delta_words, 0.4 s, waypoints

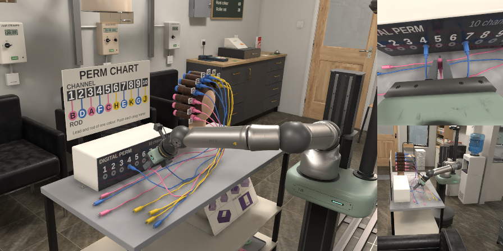R -131 565 1181, -55 70 45, 63 0 78, 12. Base. Camera 1429, 1 32 95, 100 -4 0

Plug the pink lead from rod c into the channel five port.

R left 23 down 1 away 19 tipaway 0 close 12 B500500500
